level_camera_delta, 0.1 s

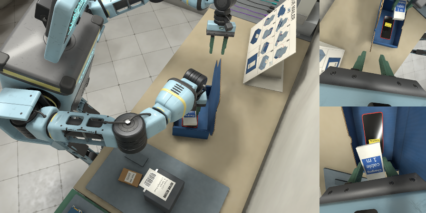R 107 955 589, -1 100 0, 100 1 1, 54. L 230 834 821, -5 93 -37, -99 0 13, 39. Base. Camera 1072, -2 84 54, 100 2 0

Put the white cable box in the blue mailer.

R513505553501515499490 L500499500500500500500 B500500500
